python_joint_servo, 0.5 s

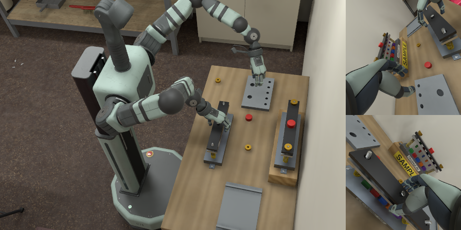R joints 123 3 62 121 67 17 25, 437 -8 114, 0 0 -100, 100 1 0, 57, tips 13 5 104, 18 74 105, 3 75 106, -10 75 103. L joints 131 41 31 89 18 -35 -86, 558 233 165, 0 0 -100, -50 86 0, 36, tips 12 -15 104, 21 -64 106, 6 -64 106, -8 -34 55. Torso joints 748. Base. Camera 685 -955 1461, -27 56 -78, 95 28 -13
right.servo_j([2.154, 0.045, 1.089, 2.104, 1.167, 0.297, 0.436])
right.gripper.move(0.057)
right.move_thumb(0.013, 0.005, 0.104)
right.move_index(0.018, 0.074, 0.105)
right.move_middle(0.003, 0.075, 0.106)
right.move_ring(-0.010, 0.075, 0.103)
left.servo_j([2.291, 0.723, 0.545, 1.553, 0.313, -0.617, -1.500])
left.gripper.move(0.036)
left.move_thumb(0.012, -0.015, 0.104)
left.move_index(0.021, -0.064, 0.106)
left.move_middle(0.006, -0.064, 0.106)
left.move_ring(-0.008, -0.034, 0.055)
torso.move(0.748)
base.move(0.000, 0.000, 0.000)

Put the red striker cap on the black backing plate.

right.servo_j([2.216, 0.079, 1.137, 2.050, 1.130, 0.217, 0.292])
right.gripper.move(0.058)
right.move_thumb(0.013, 0.004, 0.104)
right.move_middle(0.003, 0.074, 0.105)
right.move_ring(-0.011, 0.075, 0.102)
left.servo_j([2.290, 0.723, 0.545, 1.551, 0.312, -0.618, -1.501])
left.move_ring(-0.008, -0.034, 0.056)
